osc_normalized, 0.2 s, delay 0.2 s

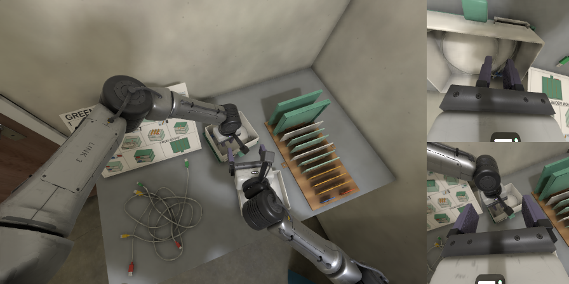R 439 -14 267, 87 39 -32, 40 -91 -1, 85. L 552 67 70, -1 0 -100, -68 74 1, 24. Base. Head 17 66. Camera 217 18 801, 39 12 -91, 29 -96 0

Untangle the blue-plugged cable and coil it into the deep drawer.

[0.000, 0.000, 0.000, 0.000, 0.000, 0.000, -0.80, -0.001, -0.004, -0.095, 0.000, 0.000, 0.000, 0.48, 0.000, 0.000, 0.000, 0.000, 0.000]
